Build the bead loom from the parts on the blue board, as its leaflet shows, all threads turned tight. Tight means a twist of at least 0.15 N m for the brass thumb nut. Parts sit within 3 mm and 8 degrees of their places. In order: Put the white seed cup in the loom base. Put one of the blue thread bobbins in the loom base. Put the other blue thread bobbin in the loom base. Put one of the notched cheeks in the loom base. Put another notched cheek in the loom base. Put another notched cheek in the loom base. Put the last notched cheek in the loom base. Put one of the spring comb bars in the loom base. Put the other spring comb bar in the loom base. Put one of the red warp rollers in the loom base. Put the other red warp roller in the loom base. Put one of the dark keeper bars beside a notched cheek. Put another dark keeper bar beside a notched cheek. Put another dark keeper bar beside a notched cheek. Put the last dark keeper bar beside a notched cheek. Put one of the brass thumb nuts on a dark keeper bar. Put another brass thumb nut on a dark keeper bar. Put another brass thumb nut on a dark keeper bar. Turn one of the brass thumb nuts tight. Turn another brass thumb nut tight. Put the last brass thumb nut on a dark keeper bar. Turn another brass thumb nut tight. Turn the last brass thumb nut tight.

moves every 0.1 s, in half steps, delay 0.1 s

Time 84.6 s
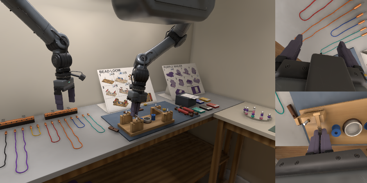C516 R498598461490599493581512557007e552497513 L416580449500600500517500599094e385457407

R498506500511500485500
R498500500505500494500
hold
hold
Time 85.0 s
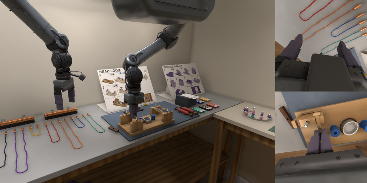C516 R498599461500600501582500557007e545499510 L416580449500600500517500599094e385457407

R500500500500500500510
hold
hold
hold
hold
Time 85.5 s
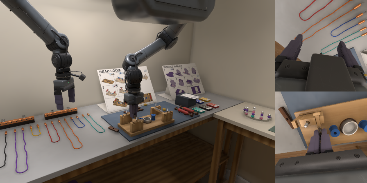C516 R498599461500600501582500557016e545499510 L416580449500600500517500599094e385457407

hold
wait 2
R506472503
R513444507500500500505
R532430523
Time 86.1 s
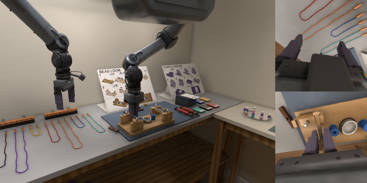C516 R498595461500600501582500557017e546496513 L416580449500600500517500599094e385457406

R555430535500500500508e552452545
R576444547
R587466554500500500504
R593484557
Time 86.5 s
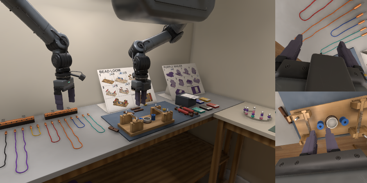C516 R511581470499600501582500557028e563486521 L416579449500600500517500599094e385457406

R595496559498500498504
R595504559
R593510559500500500503
R593516559e614454478
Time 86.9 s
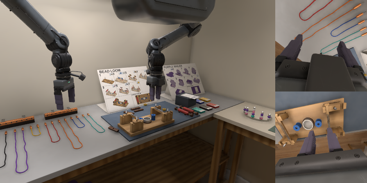C516 R532581483500600500582500557035e591477521 L416579449500600500517500599094e385457406

R591522559e601454473
R589524558
R591526557
R591530557
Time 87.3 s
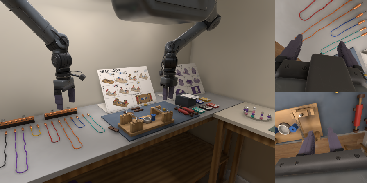C516 R553586496500600500582500557035e611468514 L416579449500600500517500599094e385457406

R589532556
R587534556
R587536556
R585540554
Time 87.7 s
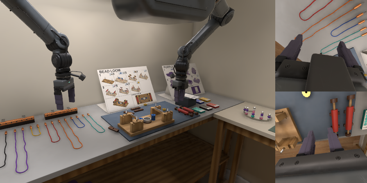C516 R572593509500600500582500557035e621464508 L416580449500600500517500599094e385457406

R578542549500502500500
R559536538
R536528523
R517516512
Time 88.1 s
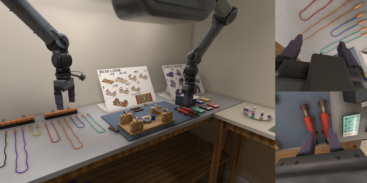C516 R588601518500600500583500556035e621465507 L416580449500600500517500599094e385457407

hold
hold
hold
R500524498e481516512
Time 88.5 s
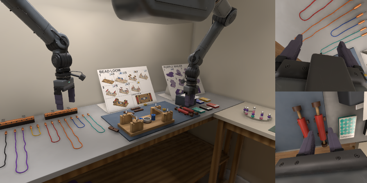C516 R589603519500600500582500557035e621466507 L416580449500600500517500599094e385457407

R500548498500500500495
R498550500
R500540500
R500522500
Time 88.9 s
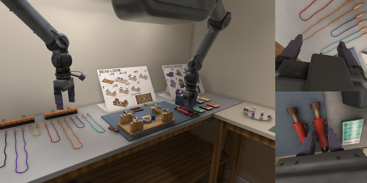C516 R589613519500600500582500557033e615472510 L416579449500600500517500599094e385457407

R500506500500500500495
R502500500500500500495
R500500500500500500495
R500500498500500500495
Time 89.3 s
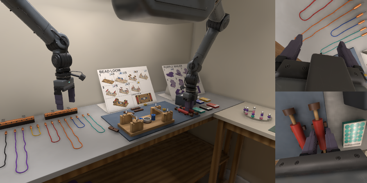C516 R589614519500600500582500557023e615473510 L416580449500600500517500599094e385457407

R500498500500500500495
R500498500
R498500500500500500495
hold
R500500500
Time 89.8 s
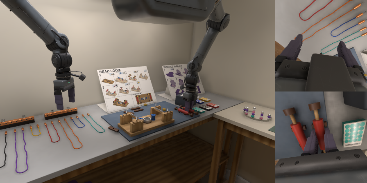C516 R589614519500600500582500557021e615473510 L416580449500600500517500599094e385457407

R500500500500500500504
R500488500
R500464500
R489446493
R468438479
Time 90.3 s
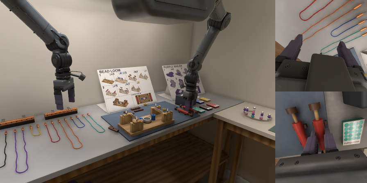C516 R589608519500600500582500557021e619468509 L416579449500600500517500599094e385457407

R447444465
R434452456
R424462451
R418470448
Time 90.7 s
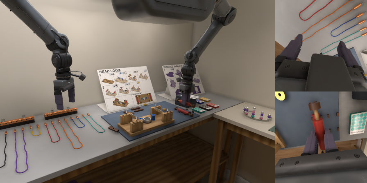C516 R576596510500600500582500557021e620465509 L416580449500600500517500599094e385457407

R419474446e464516525
R419478446e453520530
R416482448
R417488446
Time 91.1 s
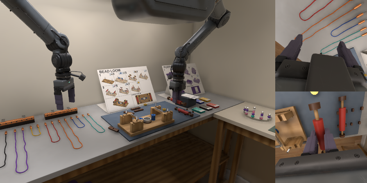C516 R558591499500600500582500557021e610470514 L416579449500600500517500599094e385457407

R426494451500502500500
R443502461
R464512475
R485524491
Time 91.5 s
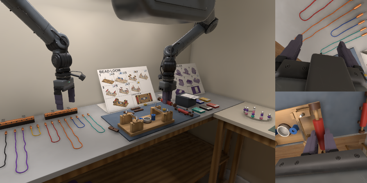C516 R544590489500600500583500556021e598477518 L416579449500600500517500599094e385457407

R496524500
R502514500
hold
hold
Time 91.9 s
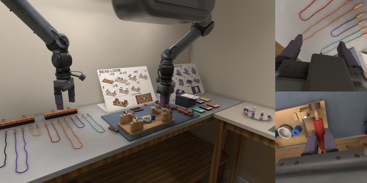C516 R543594488500600500583500556021e597479518 L416580449500600500517500599094e385457407

R500498500
R500502500
R500510500
R500518500
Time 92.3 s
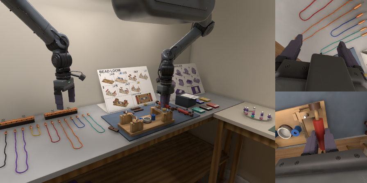C516 R543595489500600500583500556021e597480518 L416580449500600500517500599094e385457407

R500520500
R500520500
R500518498
R498514500
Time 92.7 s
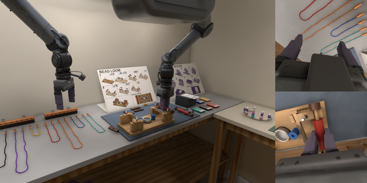C516 R543600488500600500583500556021e596482517 L416580449500600500517500599094e385457407

Re492500503
hold
hold
hold
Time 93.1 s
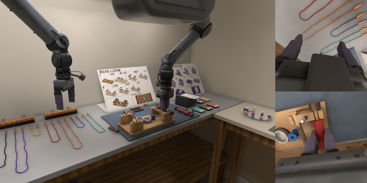C516 R543600488500600500583500556021e595482518 L416580449500600500517500599094e385457407

R500500500500500500510
hold
hold
hold
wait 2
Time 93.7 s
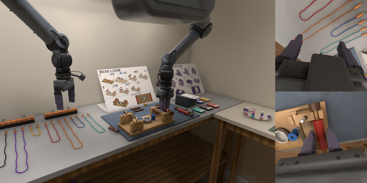C516 R543600488500600500583500556031e595482518 L416580449500600500517500599094e385457407

hold
hold
R502474500
R502444500500500500503
R506422505
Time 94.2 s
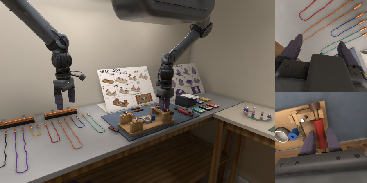C516 R543596488500600500583500556031e597479518 L416579449500600500517500599094e385457406

R511408507
R523410516
R536426523500498500504
R551464533
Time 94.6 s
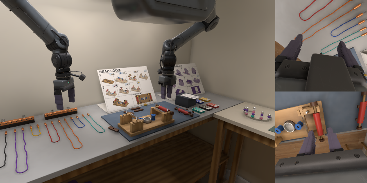C516 R546577491499600500583500556035e608468516 L416579449500600500517500599094e385457406

R563506538
R566540542
R564560542
R563572540
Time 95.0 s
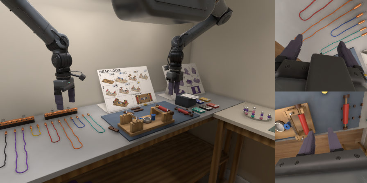C516 R560580500500600500582500557035e619464510 L416580449500600500517500599094e385457406

R559576540500500500500e500508498
R559574538
R553566537
R544550526
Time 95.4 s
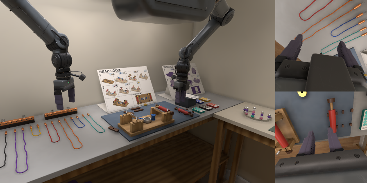C516 R573597508500600500582500557035e618467510 L416579449500600500517500599094e385457407

R530532521
R517514512
R506504503
hold
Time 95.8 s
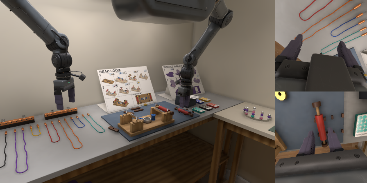C516 R579603512500600500582500557035e618468509 L416580449500600500517500599094e385457407

hold
R498524500
R498546500500500500495
R498550498
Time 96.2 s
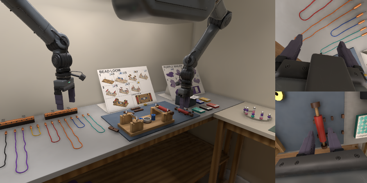C516 R578608512500600500582500557035e615472511 L416580449500600500517500599094e385457407

R502540500
R502522500
R500506500500500500495
hold
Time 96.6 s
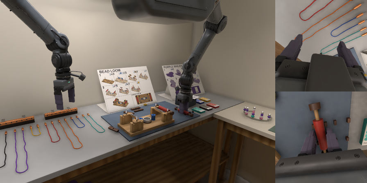C516 R579614512500600500582500557025e612476511 L416579449500600500517500599094e385457407

R500500500500500500495
hold
R500500500500500500495
hold
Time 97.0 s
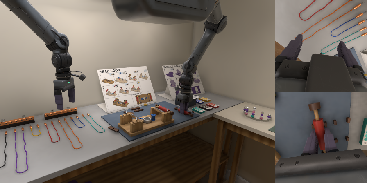C516 R579614512500600500582500557021e612476511 L416580449500600500517500599094e385457407

R500500500500500500495
hold
R500496500
R498472500
R494446497
R477430486
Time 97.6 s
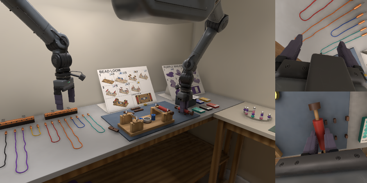C516 R578607512500600500582500557021e615471510 L416579449500600500517500599094e385457407

R457428470
R436436458e497482508
R424450449
R417462444
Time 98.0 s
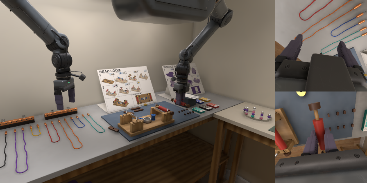C516 R565593503500600500582500557021e616467511 L416580449500600500517500599094e385457407

R417470442
R413476442
R413480442
R413484442500498500500e411538532
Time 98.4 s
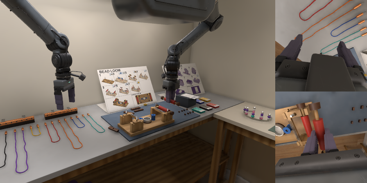C516 R546588490500600500582500557021e603474517 L416579449500600500517500599094e385457407

R413486442
R411488442
R411492440
R411496442
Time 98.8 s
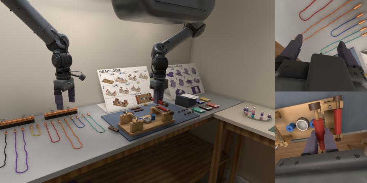C516 R527585477499600500582500557021e580484521 L416580449500600500517500599094e385457407

R413498440
R411500440e379534481
R413502442
R411506442
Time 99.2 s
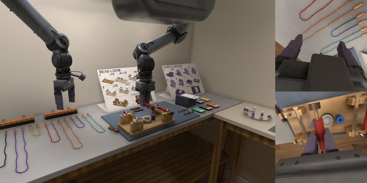C516 R507585464500600500582500557021e554492517 L416579449500600500517500599094e385457407

R415512442e385510461
R430520451e405502465
R447526467
R474534480
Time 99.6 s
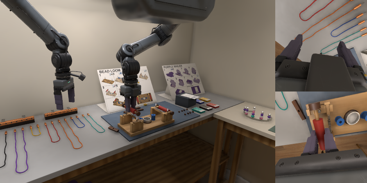C516 R491589453500600500582500557021e534495508 L416580449500600500517500599094e385457407

R491534493
R500520502
hold
hold
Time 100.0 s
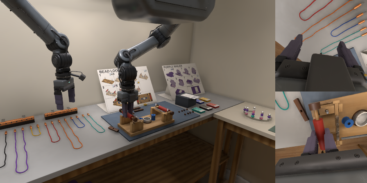C516 R490594453500600500582500557021e534497507 L416579449500600500517500599094e385457407

R500500500
hold
R500508498
R500516498
R500520500
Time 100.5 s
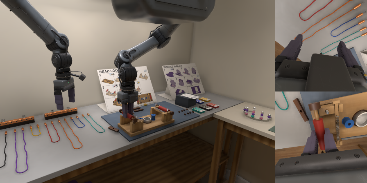C516 R490596452500600500582500557021e534498506 L416580449500600500517500599094e385457407

R500520502
R500518500
R500516498
R500510500
